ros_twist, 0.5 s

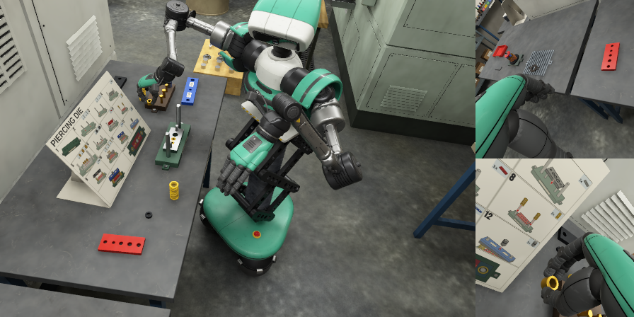R 435 -292 1010, -7 -12 -99, 56 -83 6, 13, tips 15 30 124, 23 56 125, 6 60 125, -10 43 56, -22 42 51. L 500 339 1189, 0 0 -100, -100 0 0, 96, tips 15 12 123, 21 -106 124, 4 -106 125, -13 -107 122, -28 -104 102. Base. Camera 930 758 1849, -50 -50 -70, -78 62 11

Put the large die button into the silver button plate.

right_twist: {linear: {x: -0.045, y: 0.132, z: -0.053}, angular: {x: 0.00, y: 0.00, z: -0.07}}
right_gripper: {position: 0.000}
right_thumb: {thumb_x: 0.000, thumb_y: 0.000, thumb_z: 0.000}
right_index: {index_x: 0.000, index_y: 0.000, index_z: 0.000}
right_middle: {middle_x: 0.000, middle_y: 0.000, middle_z: 0.000}
right_ring: {ring_x: 0.000, ring_y: 0.000, ring_z: 0.000}
right_little: {little_x: 0.000, little_y: 0.000, little_z: 0.000}
left_twist: {linear: {x: 0.000, y: 0.000, z: 0.000}, angular: {x: 0.00, y: 0.00, z: 0.00}}
left_gripper: {position: 0.096}
left_thumb: {thumb_x: 0.000, thumb_y: 0.000, thumb_z: 0.000}
left_index: {index_x: 0.000, index_y: 0.000, index_z: 0.000}
left_middle: {middle_x: 0.000, middle_y: 0.000, middle_z: 0.000}
left_ring: {ring_x: 0.000, ring_y: 0.000, ring_z: 0.000}
left_little: {little_x: 0.000, little_y: 0.000, little_z: 0.000}
cmd_vel: {linear: {x: 0.000, y: 0.000}, angular: {z: 0.000}}
